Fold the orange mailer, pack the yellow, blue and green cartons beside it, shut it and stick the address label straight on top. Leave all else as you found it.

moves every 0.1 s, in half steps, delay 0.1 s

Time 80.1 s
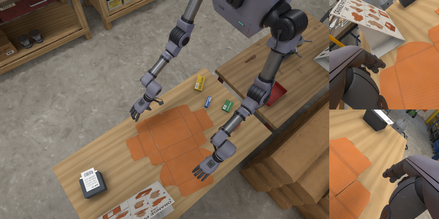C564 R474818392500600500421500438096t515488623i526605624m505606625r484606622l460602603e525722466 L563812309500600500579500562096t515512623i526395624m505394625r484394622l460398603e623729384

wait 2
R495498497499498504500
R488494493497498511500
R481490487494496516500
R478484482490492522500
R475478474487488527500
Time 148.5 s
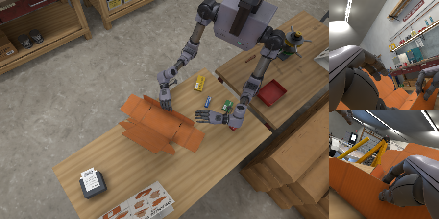C564 R520831410524577440487442420000t516555622i523574625m505558629r489553620l470557610e560817522 L564806388424560525564576513059t515490624i524416625m505416625r486415622l464415610e658812444

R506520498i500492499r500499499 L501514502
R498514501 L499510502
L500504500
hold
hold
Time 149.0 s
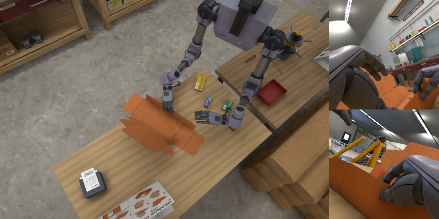C564 R523833409520576438484440422000t516555622i523575626m505558630r489554620l470557610e565817521 L564809388424560525564576513059t515490624i524416625m505416625r486415622l464415610e658812445

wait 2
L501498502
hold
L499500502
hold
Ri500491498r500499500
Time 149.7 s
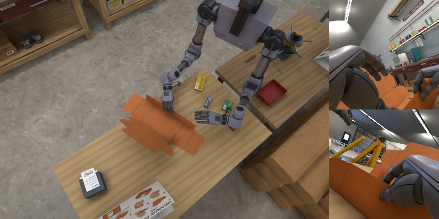C564 R523833409520576438484440422000t516555622i523575626m505558630r489554620l470557610e565817521 L564809388424560525564576513059t515490624i524416625m505416625r486415622l464415610e658813445

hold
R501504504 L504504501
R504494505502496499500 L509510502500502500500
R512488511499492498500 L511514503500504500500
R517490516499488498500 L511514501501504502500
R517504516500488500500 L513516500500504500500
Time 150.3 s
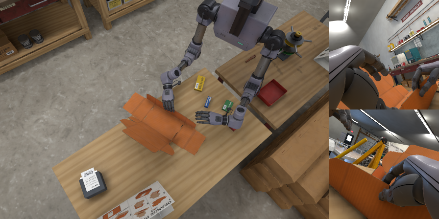C564 R525832411523576439488440421000t516555622i523574625m505558629r489554620l470557610e564818523 L566811389424559527564576511059t515490624i524416625m505416625r486415622l464415610e660813444

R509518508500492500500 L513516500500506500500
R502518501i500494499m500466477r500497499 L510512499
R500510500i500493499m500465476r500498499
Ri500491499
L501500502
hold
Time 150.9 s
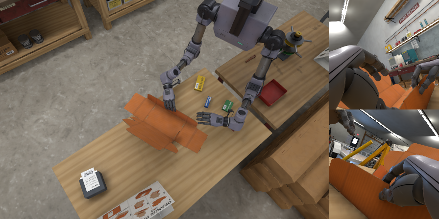C564 R526833412525575439491440421000t516556622i523575626m505558630r489553620l470557610e563818524 L568814389425559529564576510059t515490624i524416625m505416625r486415622l464415610e662812443

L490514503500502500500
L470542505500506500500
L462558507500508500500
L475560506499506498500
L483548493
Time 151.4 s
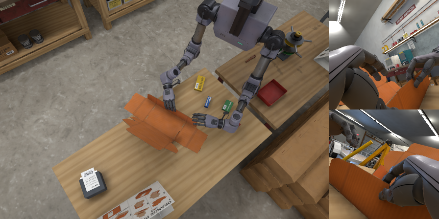C564 R526833412525575439491440421000t516556622i523575626m505558630r489553620l470557610e563818524 L562824390426559532564576507059t515490624i524416625m505416625r486415622l464415610e655811442

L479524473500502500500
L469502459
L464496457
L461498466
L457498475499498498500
